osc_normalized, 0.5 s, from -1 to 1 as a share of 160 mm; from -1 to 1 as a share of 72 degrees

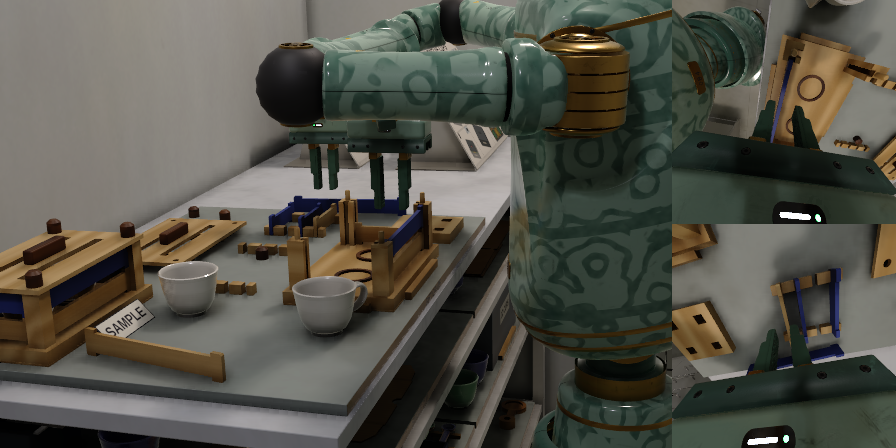R 475 -351 102, -1 1 -100, 98 -17 -1, 18. L 321 -10 152, 0 -1 -100, 99 -17 0, 25. Base. Camera 165 1401 500, 16 -95 -26, -99 -15 -5

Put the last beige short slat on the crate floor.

[0.016, -0.003, -0.107, 0.000, 0.000, 0.000, 0.68, 0.170, 0.729, 0.058, 0.003, -0.002, 0.000, 0.42, 0.000, 0.000, 0.000]
